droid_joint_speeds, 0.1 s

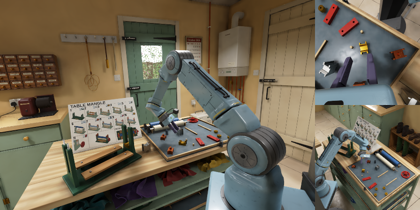R joints 33 44 -1 95 -49 91 -50, 397 -305 957, -65 -2 -76, -4 100 0, 37. Torso joints 552. Base. Camera 144 460 1291, 41 -89 -21, -91 -41 -6

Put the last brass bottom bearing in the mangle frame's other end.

[0.04, 0.07, 0.01, 0.13, 0.06, -0.28, 0.14, 0.49, 0.000, 0.000, 0.000, 0.00]
